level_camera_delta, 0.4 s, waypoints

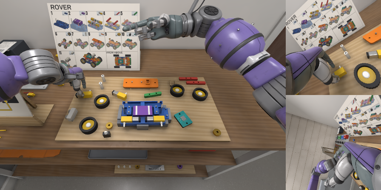R -13 152 363, -67 -20 -72, -73 35 58, 52, tips 15 1 124, 15 92 125, 7 44 75, -10 41 66. L -246 400 363, -1 100 0, 10 0 -100, 16, tips 15 -25 125, 15 -69 126, 6 -43 74, -10 -41 66. Base. Head 0 50. Camera 1254, 0 77 64, 100 0 0

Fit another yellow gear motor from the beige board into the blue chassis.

R500500500500500500499t500500500i500499500m500500500r500500499 L500521500500499500484t499490500i500511500m500500500r500500499
